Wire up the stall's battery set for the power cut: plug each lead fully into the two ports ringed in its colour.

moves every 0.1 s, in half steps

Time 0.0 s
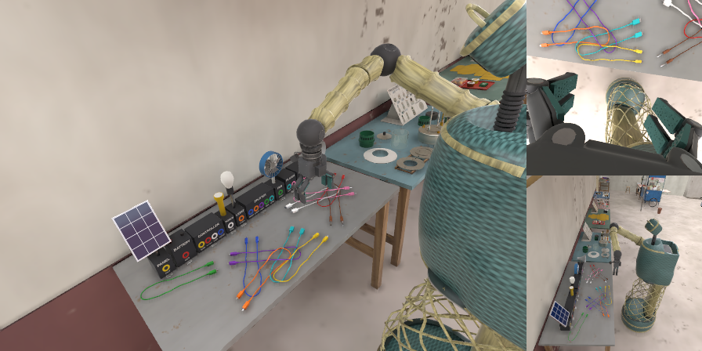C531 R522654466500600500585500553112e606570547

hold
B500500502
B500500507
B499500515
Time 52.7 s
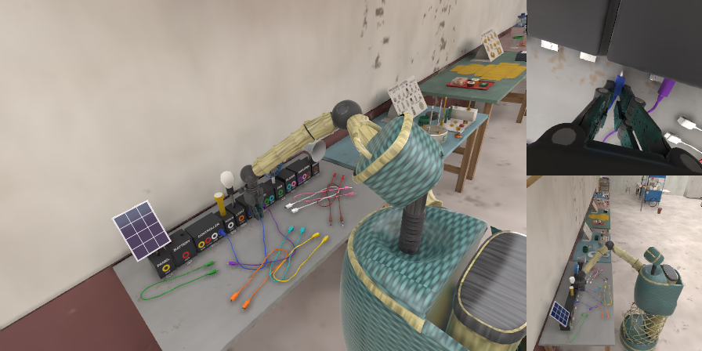C531 R460727537500600500576501565012e565612528

R493500507
R493498507
R493498507
R493500507
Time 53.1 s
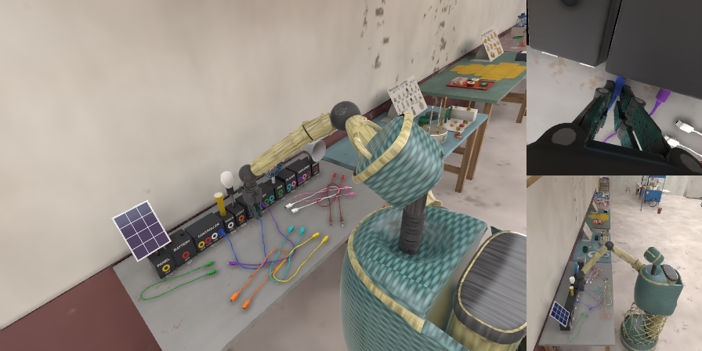C531 R458727539500600499576501565012e564613528

R493500507
R492498509
R492498511
R490500513
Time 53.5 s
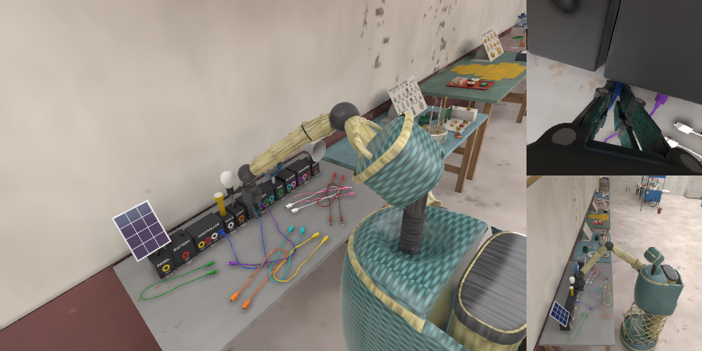C531 R458727539500600499576500565012e563613528

R487500516
R487500516
R486500514
R485500518
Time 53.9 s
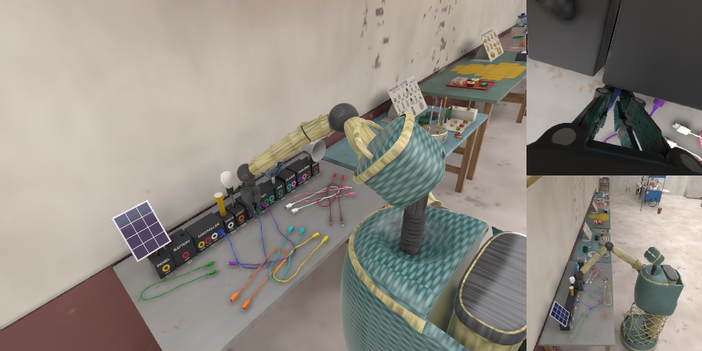C531 R457727540501600498576500565012e562614528

R499502501500500500500
R499502501501500501500
hold
R496502501501500501500
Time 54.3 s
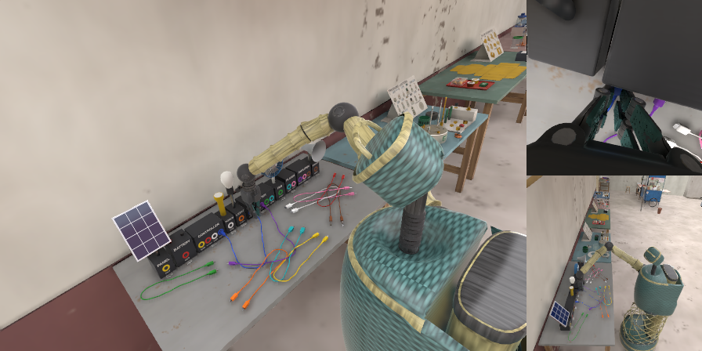C531 R457727540501600498576500565012e562613528

hold
hold
R497500500503500503500
R499500499
R497500500
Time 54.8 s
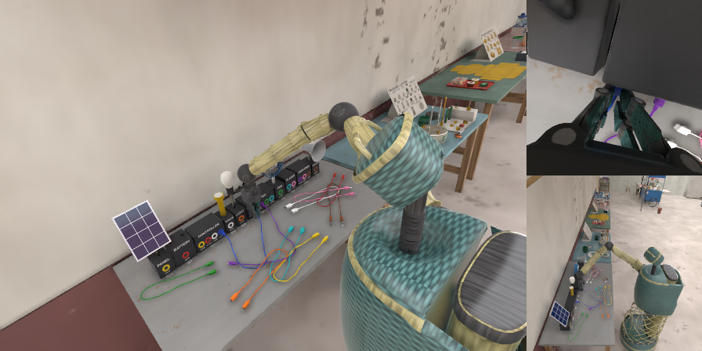C531 R457728540500600499576500565012e562613527

hold
R496498501
hold
hold
R500500500500500500500
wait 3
R499500499500500500512
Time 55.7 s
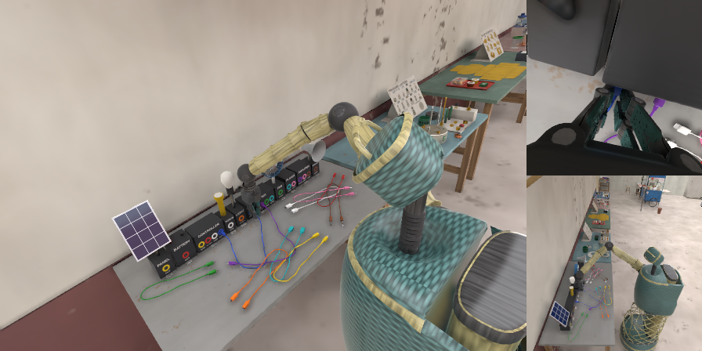C531 R457727540500600499576500565012e562613527

hold
hold
hold
R503492497501500501506
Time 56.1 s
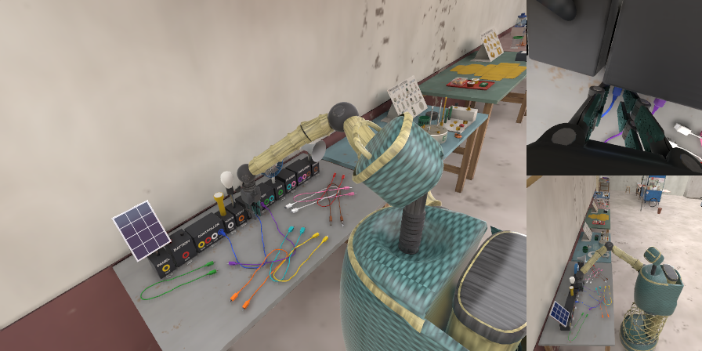C531 R457727540500600499576500565027e562613527

R506472491
R505458472501494501500
R497460438500482500500e506470486
R487474405500468497500e491478486
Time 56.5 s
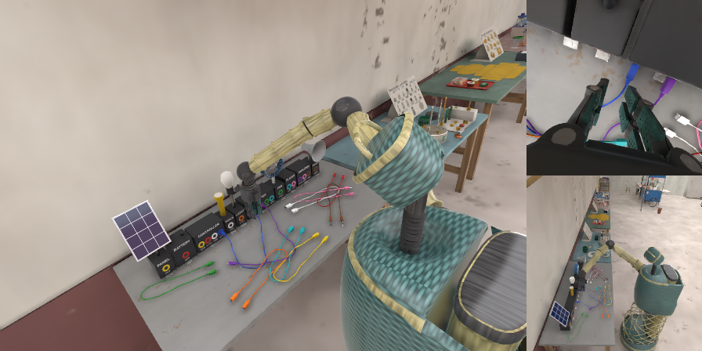C531 R457720530500600500570500572030e564607525

R477486384501454499500e477484483
R472496371500442500500e466490480
R472500369499432499500e459498482
R470500369499426499500e455504483
